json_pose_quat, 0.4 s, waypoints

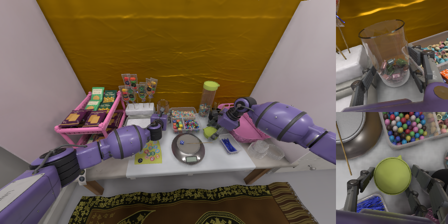R 735 -300 447, 17 31 -94, 88 -47 1, 86. L 891 -7 476, 92 -18 -34, -19 -98 0, 80. Camera 306 -5 974, 77 -5 -64, -6 -100 0
{"right": {"position": [0.735, -0.300, 0.447], "rotation": [0.088, -0.843, -0.508, -0.155], "gripper": 0.086}, "left": {"position": [0.891, -0.007, 0.476], "rotation": [0.054, 0.815, -0.080, 0.572], "gripper": 0.080}}

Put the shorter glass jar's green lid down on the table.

{"right": {"position": [0.735, -0.300, 0.443], "rotation": [0.093, -0.842, -0.509, -0.154], "gripper": 0.100}, "left": {"position": [0.891, -0.008, 0.476], "rotation": [0.055, 0.814, -0.079, 0.573], "gripper": 0.095}}
